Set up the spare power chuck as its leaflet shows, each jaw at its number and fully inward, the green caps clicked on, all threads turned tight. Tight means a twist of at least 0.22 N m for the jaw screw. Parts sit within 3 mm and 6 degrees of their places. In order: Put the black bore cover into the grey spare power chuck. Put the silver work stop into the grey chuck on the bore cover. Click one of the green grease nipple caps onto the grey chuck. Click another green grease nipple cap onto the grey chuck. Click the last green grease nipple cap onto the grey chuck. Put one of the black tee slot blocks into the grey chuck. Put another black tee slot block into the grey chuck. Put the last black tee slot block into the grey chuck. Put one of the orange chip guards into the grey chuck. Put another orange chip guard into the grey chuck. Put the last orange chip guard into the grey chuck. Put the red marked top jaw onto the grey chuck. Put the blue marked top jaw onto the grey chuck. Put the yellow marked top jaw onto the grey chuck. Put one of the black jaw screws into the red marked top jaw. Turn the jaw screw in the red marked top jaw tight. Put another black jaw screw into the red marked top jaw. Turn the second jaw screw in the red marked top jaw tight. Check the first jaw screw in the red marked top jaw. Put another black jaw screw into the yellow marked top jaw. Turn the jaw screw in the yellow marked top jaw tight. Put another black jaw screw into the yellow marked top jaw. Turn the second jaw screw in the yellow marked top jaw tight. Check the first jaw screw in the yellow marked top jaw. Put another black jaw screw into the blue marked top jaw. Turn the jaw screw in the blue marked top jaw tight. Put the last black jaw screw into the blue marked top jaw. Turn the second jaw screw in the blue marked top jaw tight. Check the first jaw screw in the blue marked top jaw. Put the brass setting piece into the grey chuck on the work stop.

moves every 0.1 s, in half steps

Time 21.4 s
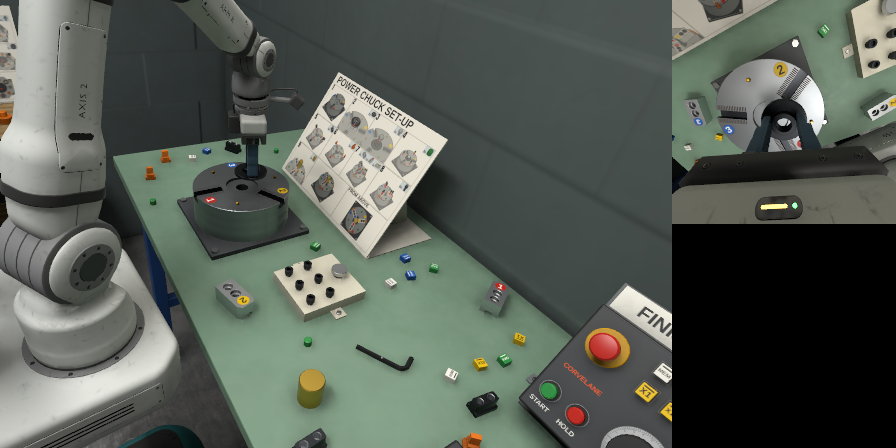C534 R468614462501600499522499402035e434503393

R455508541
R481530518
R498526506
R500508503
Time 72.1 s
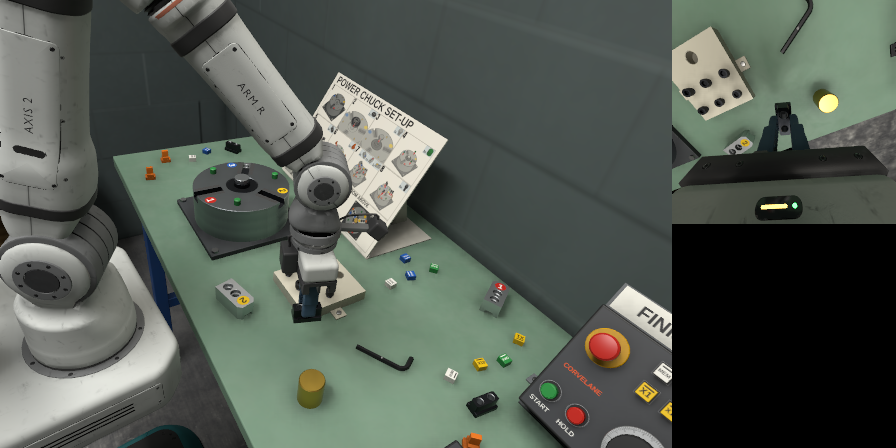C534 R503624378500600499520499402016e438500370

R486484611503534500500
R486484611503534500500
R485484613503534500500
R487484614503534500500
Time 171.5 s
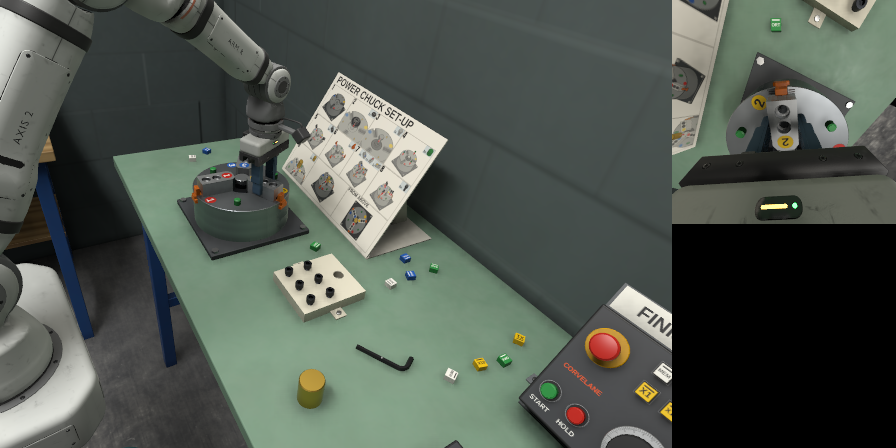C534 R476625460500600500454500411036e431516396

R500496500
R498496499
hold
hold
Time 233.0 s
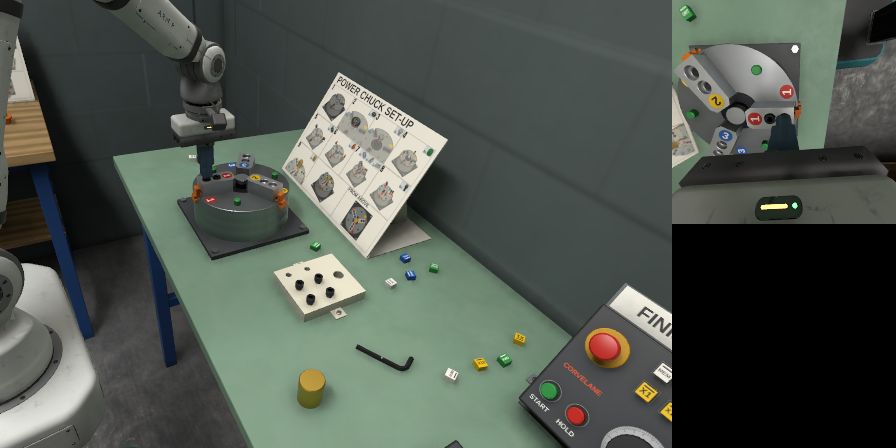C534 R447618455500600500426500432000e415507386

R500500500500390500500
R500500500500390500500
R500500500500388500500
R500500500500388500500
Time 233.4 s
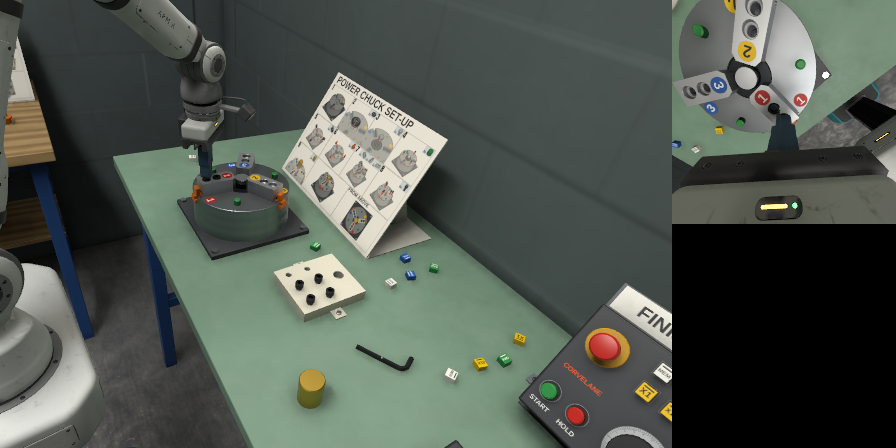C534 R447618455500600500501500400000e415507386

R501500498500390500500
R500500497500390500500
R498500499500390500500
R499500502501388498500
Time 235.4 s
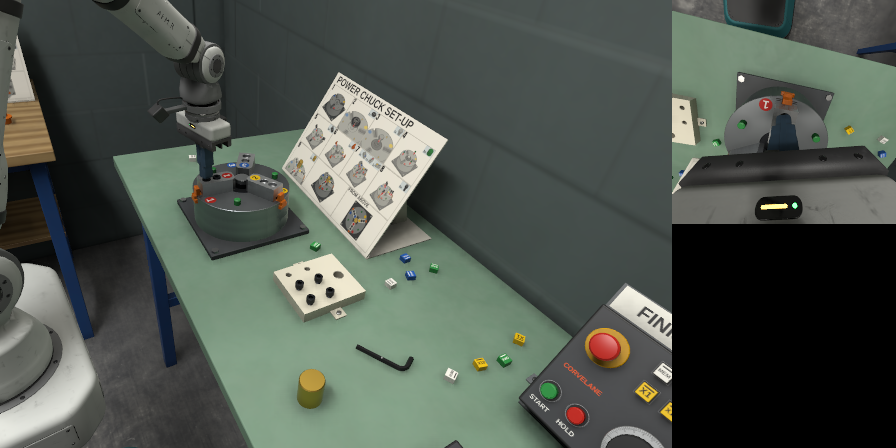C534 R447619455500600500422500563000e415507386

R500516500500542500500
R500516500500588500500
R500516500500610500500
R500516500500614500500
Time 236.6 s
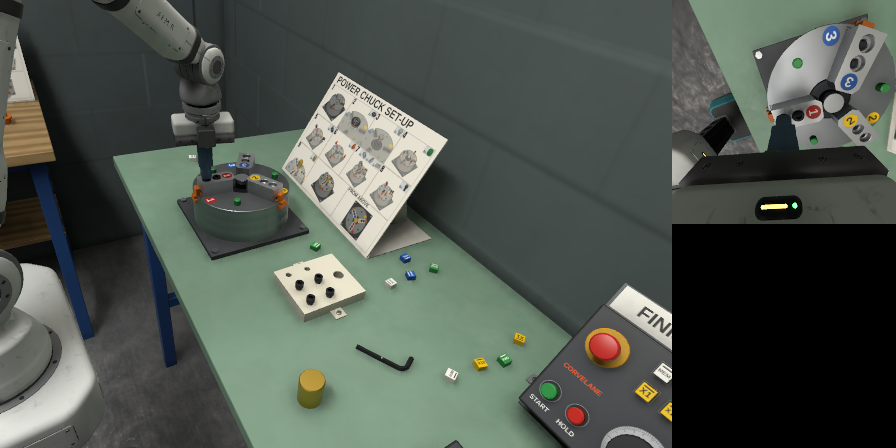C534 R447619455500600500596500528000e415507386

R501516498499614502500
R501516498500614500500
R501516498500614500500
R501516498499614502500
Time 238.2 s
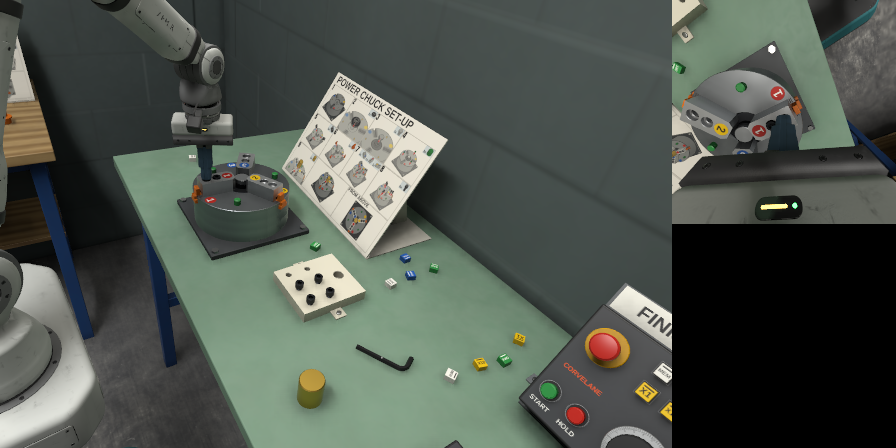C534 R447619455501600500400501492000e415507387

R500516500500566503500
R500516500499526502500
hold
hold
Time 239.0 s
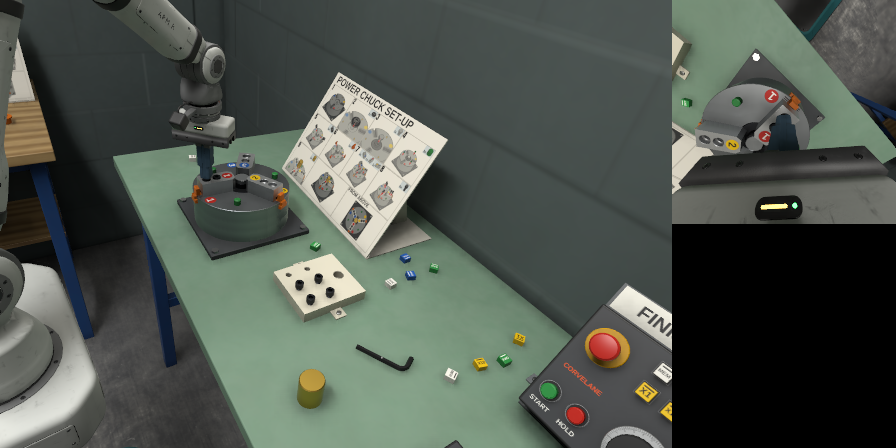C534 R447618455500600500400500507000e415507386

R500500500500394500500
R500500500500390500500
R500500500500390500500
R500500500500390500500
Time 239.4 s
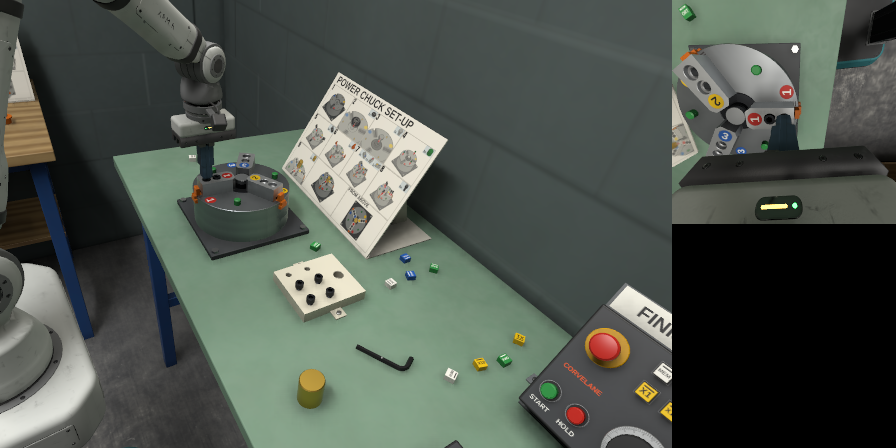C534 R447618455500600500426500433000e415507386

R500500500500388500500
R500500500500388500500
R498500499500390500500
R500500500500390500500
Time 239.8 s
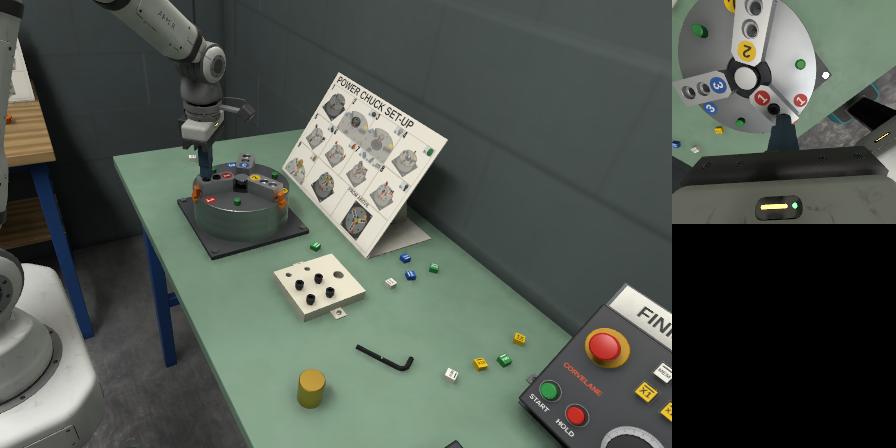C534 R447618455500600500500500400000e415507386

R500500500500388500500
R500500500500388500500
R500500500500390500500
R500500500501390498500
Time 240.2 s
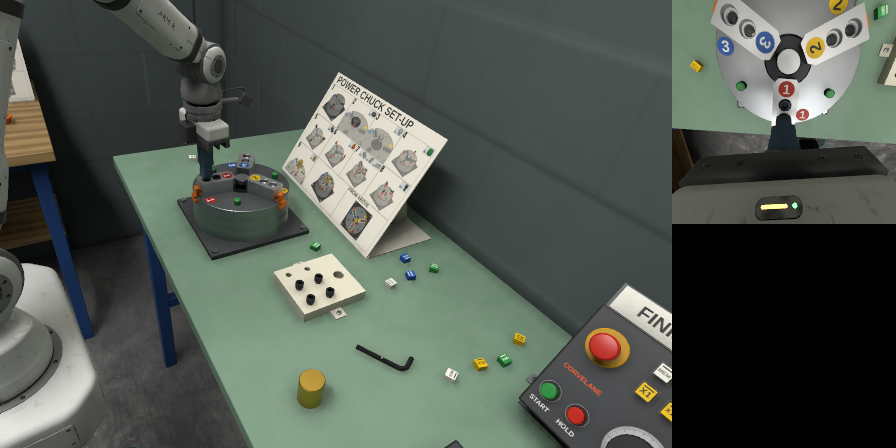C534 R447618455499600500575500433000e415507386

R501500498501390498500
R498500499498390499500
R500500500498388499500
R500500500500388500500
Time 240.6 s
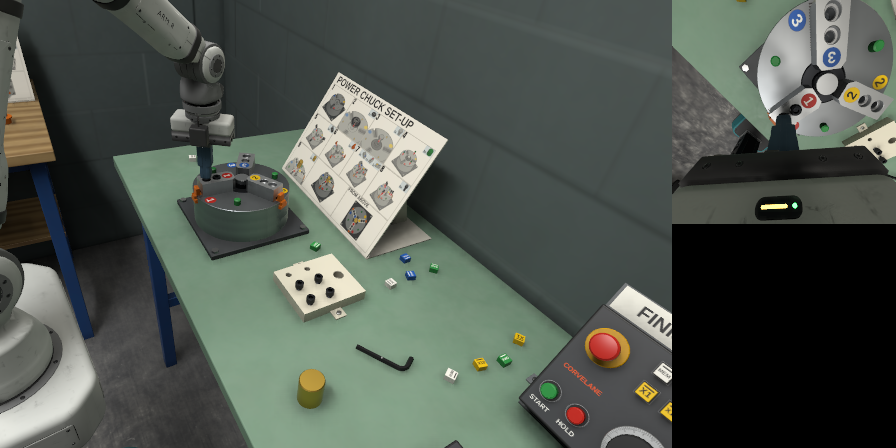C534 R447618455500600500599500511000e415507386

R501500498500390500500
R500500500500390500500
R499500502500388500500
R500500500500388500500
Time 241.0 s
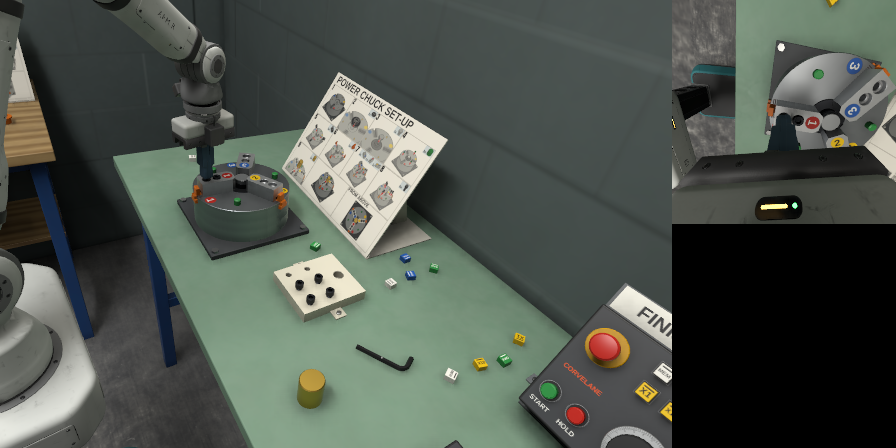C534 R447618455500600500559500581000e415507386

R501500498500390500500
R500500500501390498500
R500500500501390498500
R500500500498390499500
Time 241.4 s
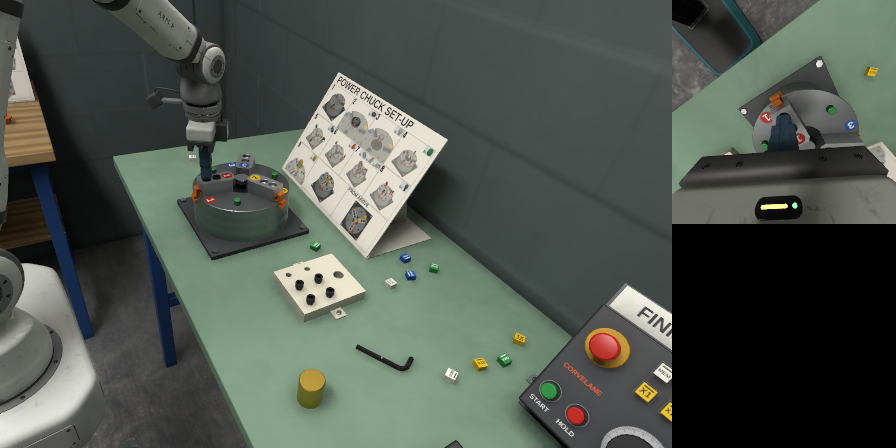C534 R447618455500600500480500598000e415507386

R500500500498388499500
R500502500500396500500
R498508499500436500500
R500516500500484500500
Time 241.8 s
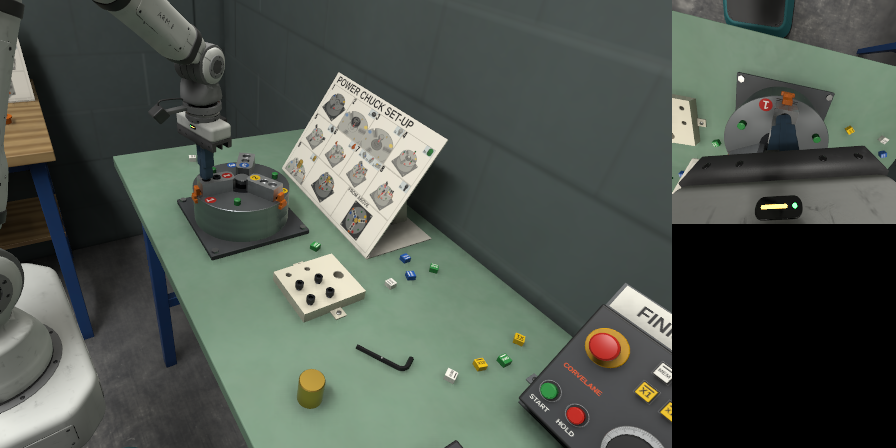C534 R447619455500600500422500563000e415507386

R500516500500542500500
R500516500500590500500
R500516500500610500500
R502516501502612501500
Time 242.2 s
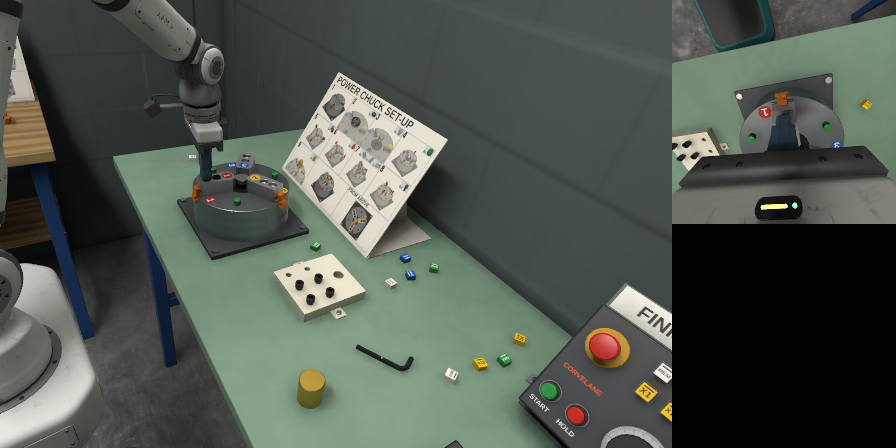C534 R447619455501600500464500593000e415507387

R502516501502614501500
R502516501499614502500
R502516501499614502500
R503516500500614500500
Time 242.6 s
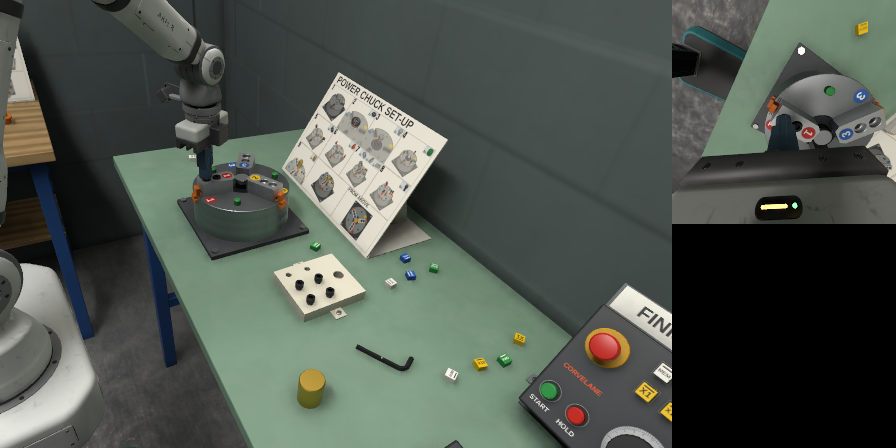C534 R447619455500600500545500590000e415507387

R503516500500614500500
R503516500499614502500
R503516500499612502500
R503516500499612502500
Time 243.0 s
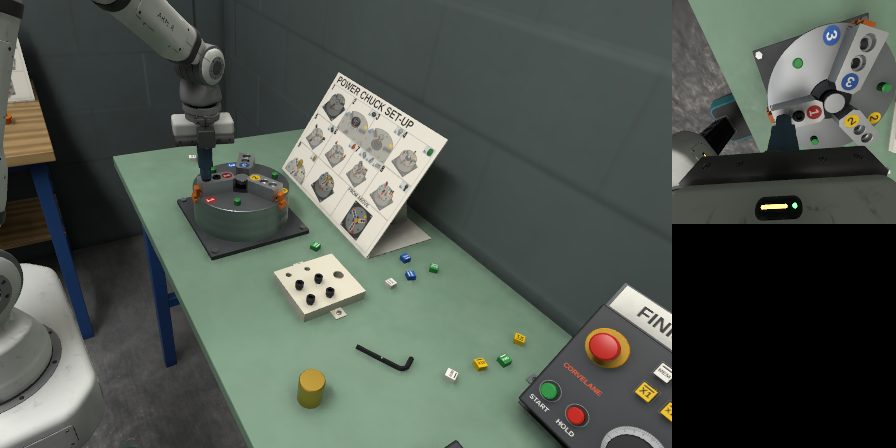C534 R447619455500600500596500527000e415507387

R502516497500614500500
R502516497500614500500
R502516497499614502500
R502516497499614502500
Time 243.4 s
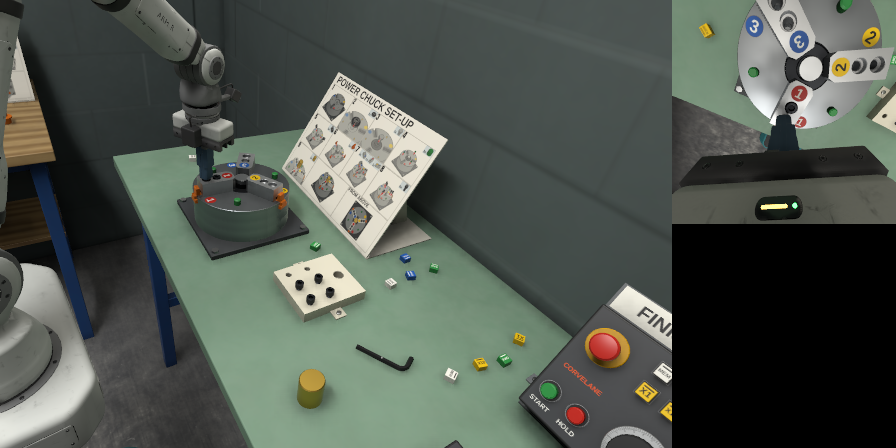C534 R447619456500600501585500447000e415507387

R502516497499614502500
R501516496499614502500
R500516497499614502500
R500516497499612502500
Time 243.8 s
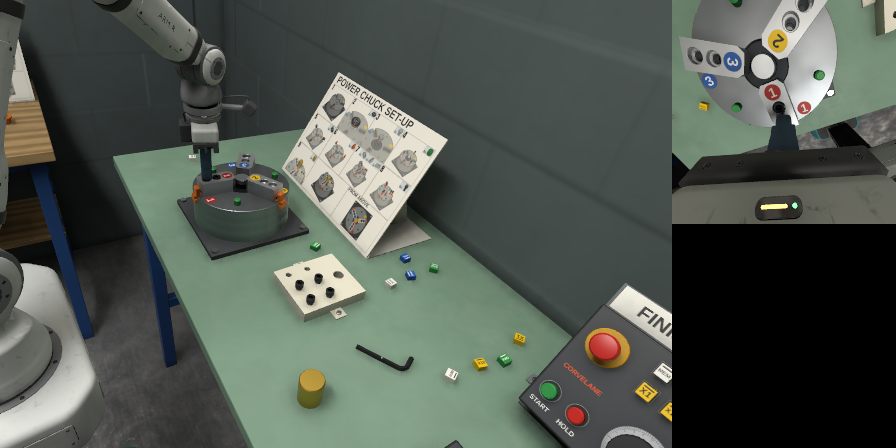C534 R447619455500600501517501402000e415507387

R500516497499612502500
R500516497499614502500
R500516497499614502500
R498516499499614502500
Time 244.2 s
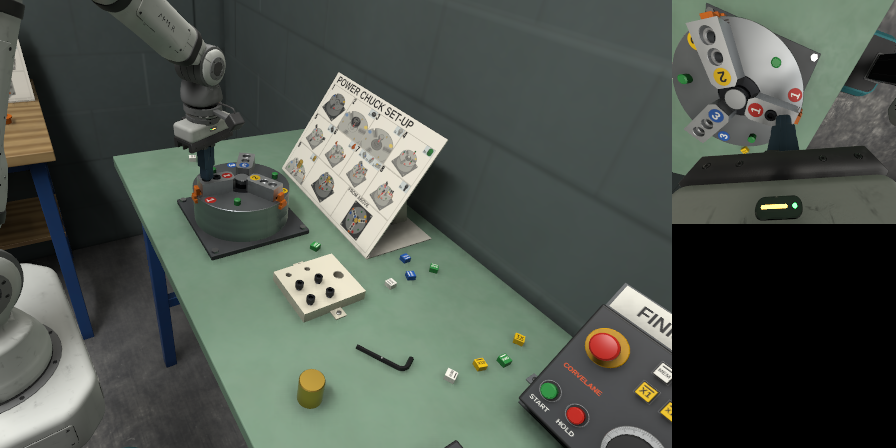C534 R447619455500600501439501421000e415507387

R498516499499614502500
R498516499499614502500
R498516499499614502500
R498516499499606502500
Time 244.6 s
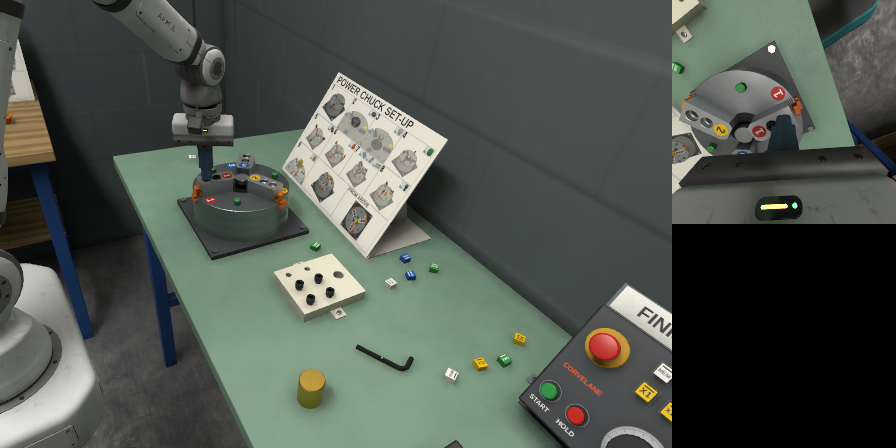C534 R447619455500600500400500492000e415507387

R500516500500566500500
R500516500500526500500
hold
hold
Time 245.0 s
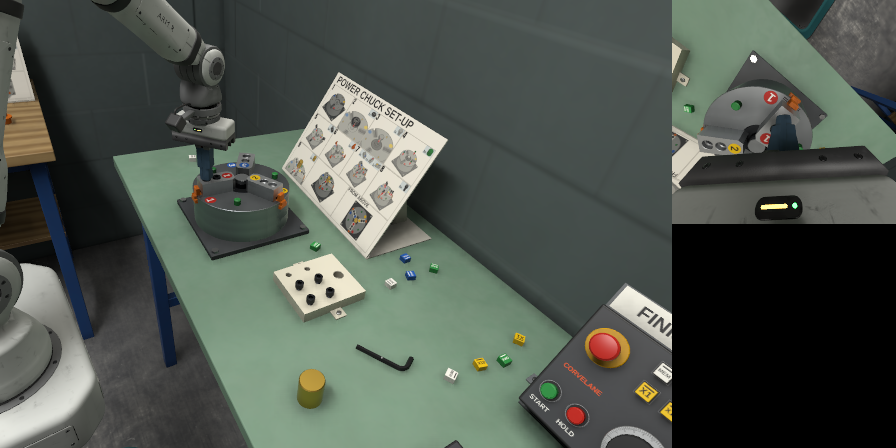C534 R447619455500600501402500522000e415507387

R500506500
R500496500499492502500
R500494500500452500500
R500496500500410500500
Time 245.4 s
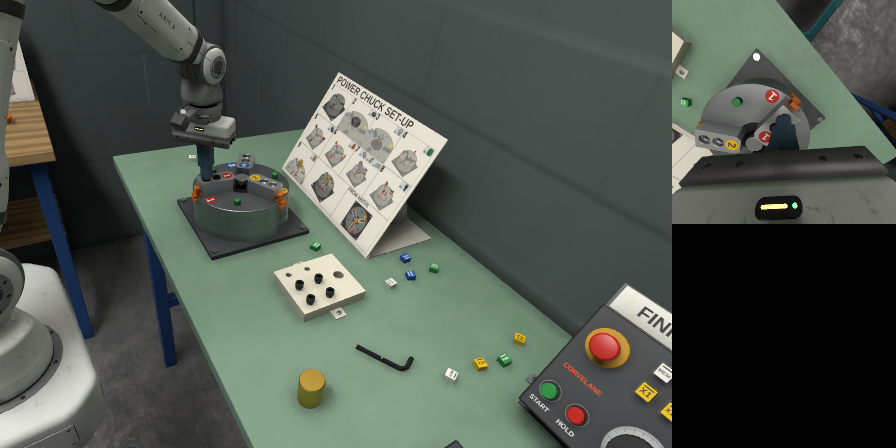C534 R447619455500600500400500506000e415507386

R497500500500390500500
R499500502500386500500
R500500500500386500500
R501500498500384500500
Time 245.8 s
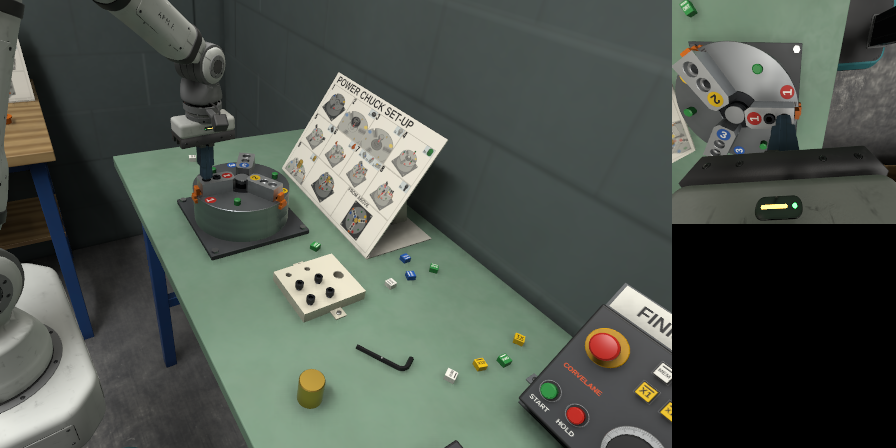C534 R447619455500600500429500430000e415507386

R500500500500384500500
R500500500500386500500
R500500500500386500500
R500500500500384500500
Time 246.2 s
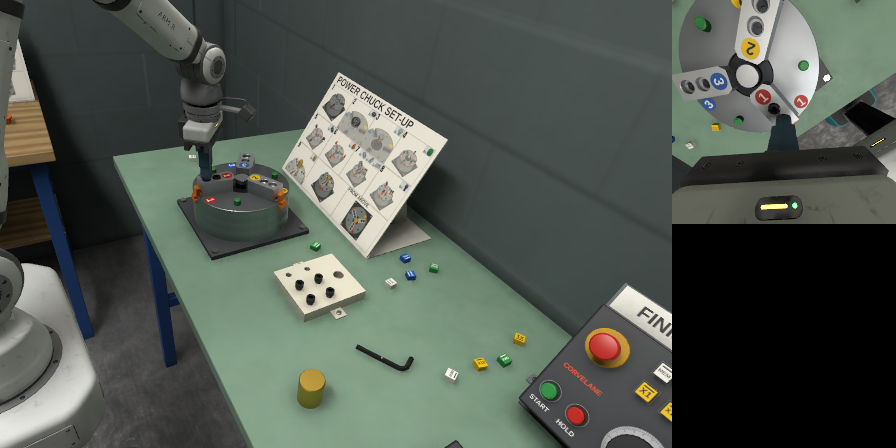C534 R447619455500600500507500400000e415507386

R500500500500384500500
R500502500500392500500
R500510500500434500500
R500516500500484500500
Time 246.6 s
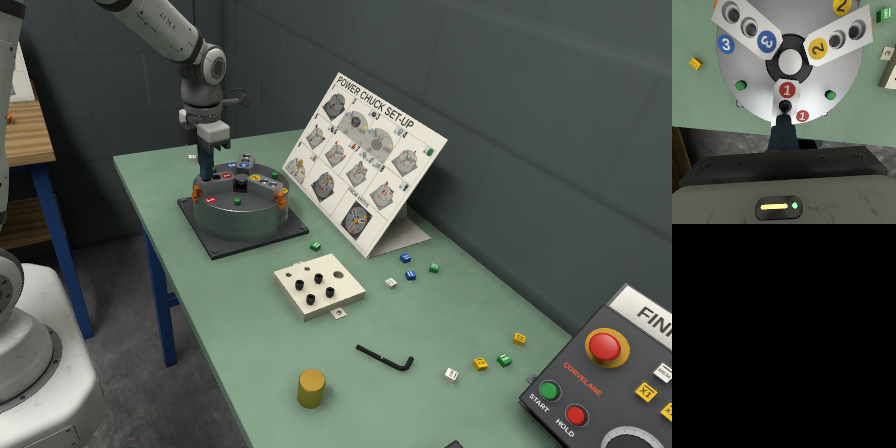C534 R447619455499600500571500430000e415507387

R500514500500544500500
R500514500500592500500
R500516500500614500500
R500516500500618500500
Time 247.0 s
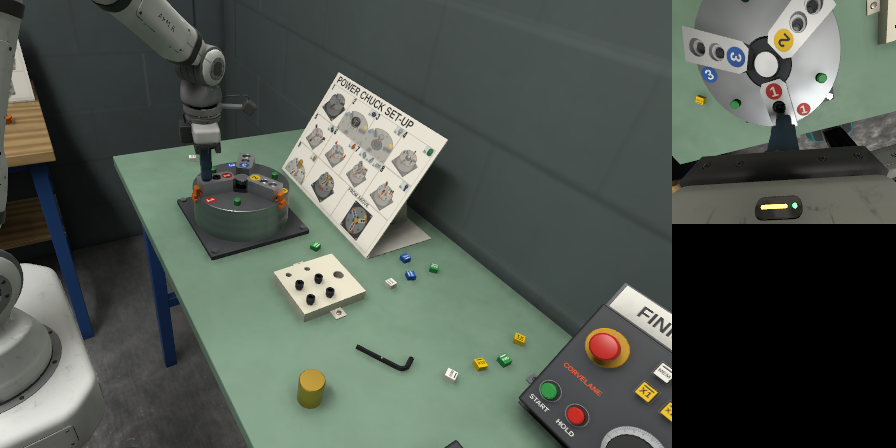C534 R447619455500600501525501403000e415507387

R500516500499618502500
R500514500499618502500
R500514500500618500500
R500514500500616500500
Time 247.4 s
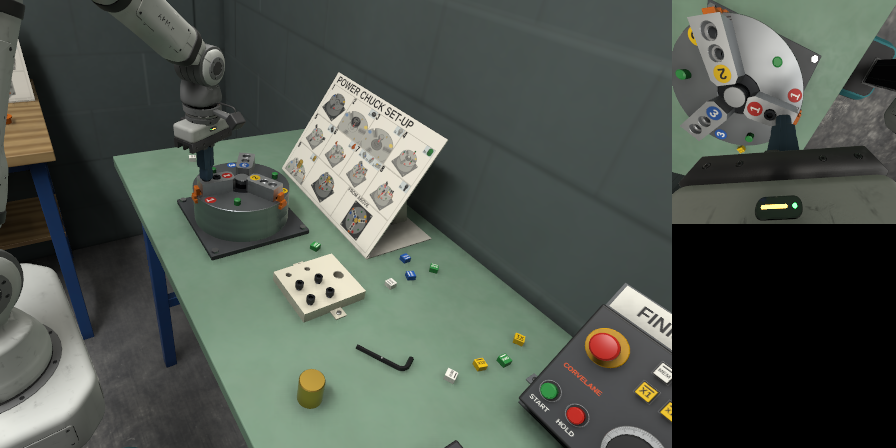C534 R447619455500600500442500418000e415507387

R500514500500616500500
R500516500499618502500
R499516502502618501500
R499516504502612501500
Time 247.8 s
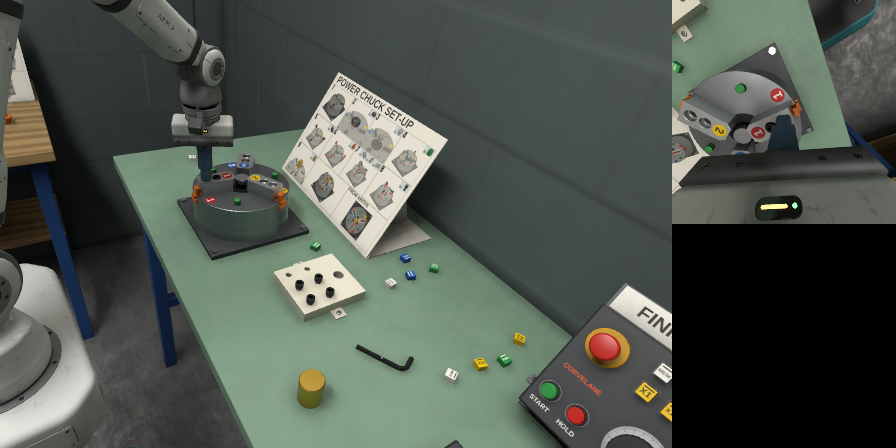C534 R447619454500600500400500490000e415507387

R501516506500572500500
hold
hold
hold
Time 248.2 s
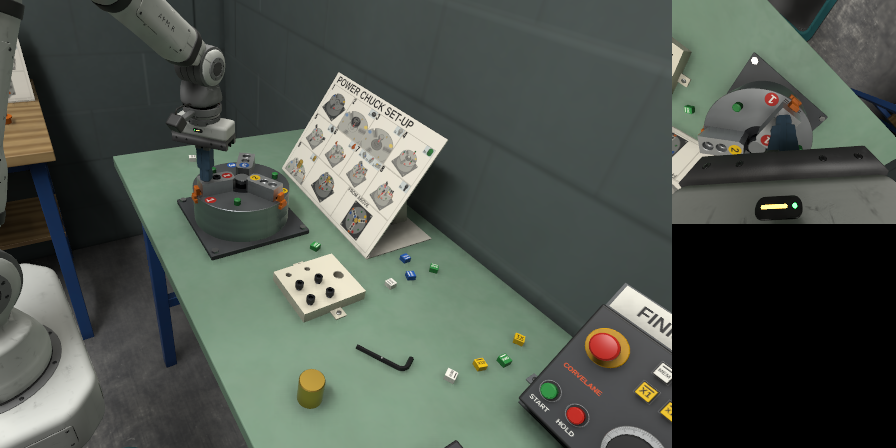C534 R447619454500600500402500521000e415507387

R498506506
R499498507502494501521
R498496509502456501500
R498496506501414498500
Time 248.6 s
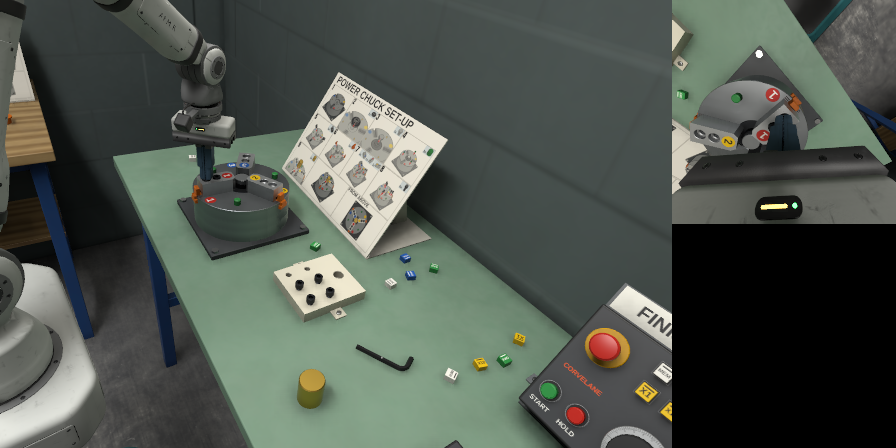C534 R447619456500600500400500498005e415507387

R498498503501392498500
R497500500500388500500
R497500498500388500500
R497500498500388500500
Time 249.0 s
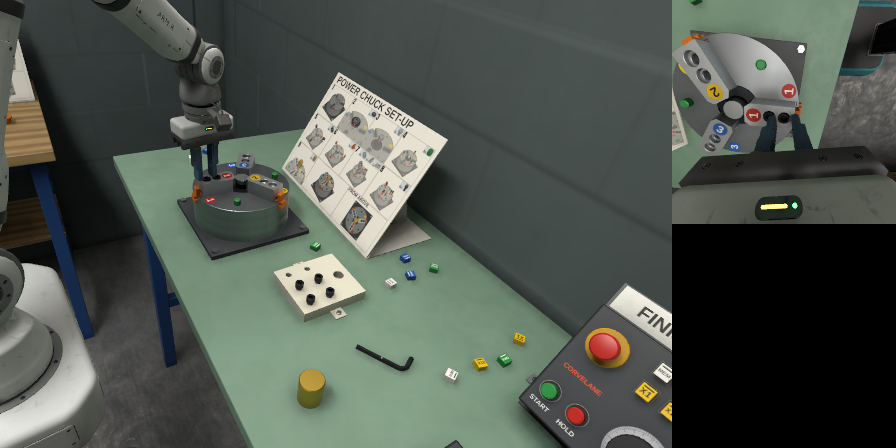C534 R447619456500600500435500424021e415507386

R498500499500388500500
R500500497500388500500
R501500496498388499500
R500500497498388499500
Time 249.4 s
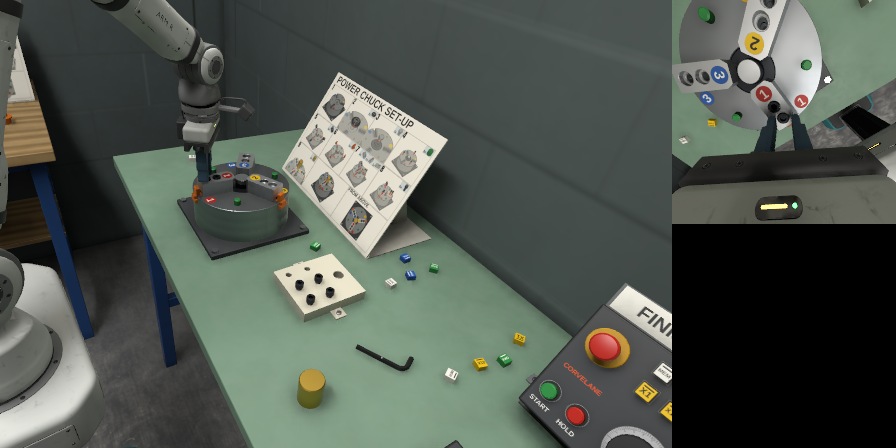C534 R447619455500600500513500401021e414507386

R500500497500388500500
R502500497500388500500
R502500497500388500500
R501500498500394500500
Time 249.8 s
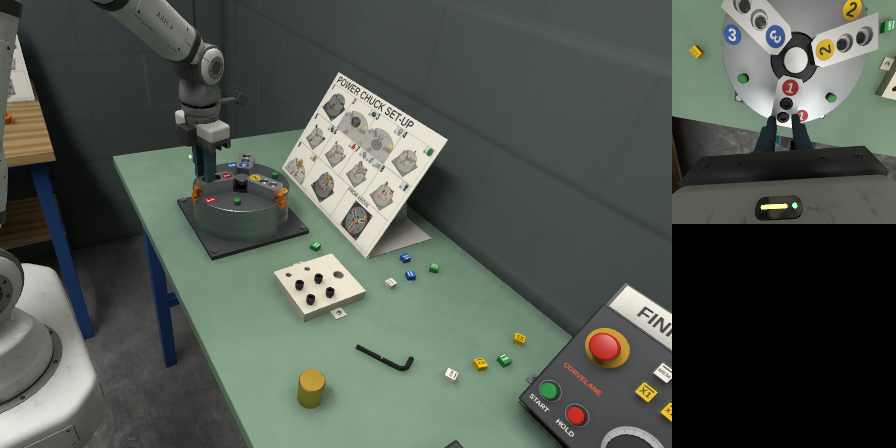C534 R447619454500600500583500444021e414507386

R501504498500434500500
R501508498500476500500
R500508500
hold
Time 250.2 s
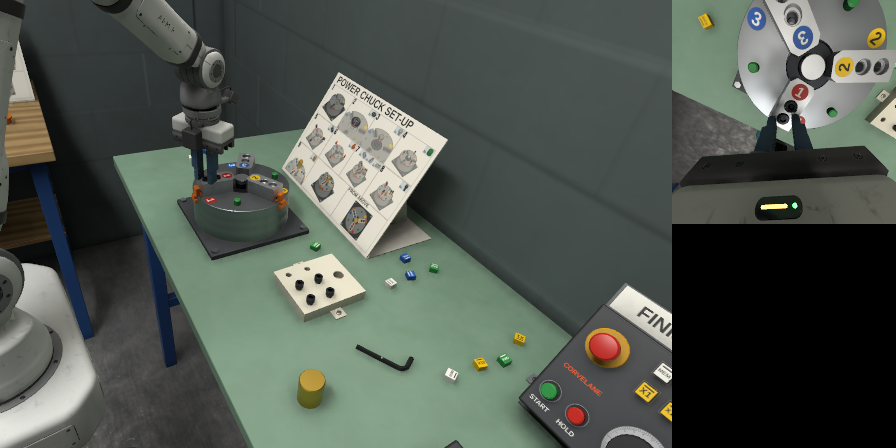C534 R447620454500600500592500461021e415507386

hold
R500500500500502500479
hold
hold
hold
